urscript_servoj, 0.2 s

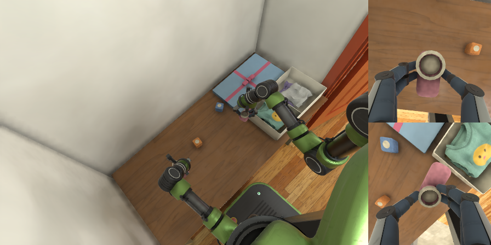R joints 12 -6 112 31 -81 128, 462 -248 192, -1 0 -100, -75 -66 1, 32, tips 0 -27 145, 12 21 146, -12 24 146. L joints 6 -5 107 41 -88 83, 492 188 177, 29 1 -96, 2 -100 -1, 41, tips 0 29 145, 12 -30 147, -12 -30 146. Torso joints 757. Base. Camera 166 241 1257, 41 -20 -89, -67 -73 -15
servoj([0.2161, -0.1112, 1.9506, 0.5454, -1.4071, 2.2390]) # right
rq_move(190) # right
set_thumb([0.000, -0.027, 0.145]) # right
set_index([0.012, 0.021, 0.146]) # right
set_middle([-0.012, 0.024, 0.146]) # right
servoj([0.1018, -0.0950, 1.8612, 0.7116, -1.5418, 1.4443]) # left
rq_move(171) # left
set_thumb([0.000, 0.029, 0.145]) # left
set_index([0.012, -0.030, 0.147]) # left
set_middle([-0.012, -0.030, 0.146]) # left
set_torso([0.757])
set_base([0.000, 0.000, 0.0000])

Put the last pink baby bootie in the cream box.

servoj([0.3140, -0.1313, 1.9718, 0.5675, -1.4505, 2.1756]) # right
rq_move(220) # right
set_thumb([0.000, -0.019, 0.143]) # right
set_index([0.012, 0.015, 0.145]) # right
set_middle([-0.012, 0.018, 0.145]) # right
servoj([0.0534, -0.1322, 1.8984, 0.7113, -1.5326, 1.4598]) # left
rq_move(202) # left
set_thumb([0.000, 0.019, 0.143]) # left
set_index([0.012, -0.021, 0.145]) # left
set_middle([-0.012, -0.022, 0.145]) # left
set_base([0.000, 0.000, 0.0001])
